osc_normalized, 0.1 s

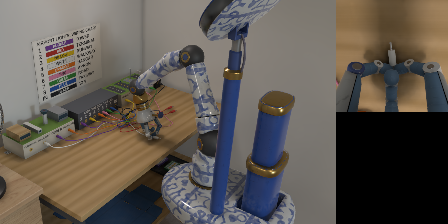R 407 -86 1, -31 -6 -95, 46 86 -20, 10, tips 0 -6 131, 10 8 131, 18 -11 95. Base. Camera -516 1185 960, 49 -74 -46, -82 -57 4

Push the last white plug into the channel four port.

[0.003, 0.045, 0.029, 0.020, -0.004, -0.145, 1.00, 0.000, 0.000, 0.000, 0.000, 0.000, 0.000, 0.000, 0.000, 0.000, 0.000, 0.000, 0.000]
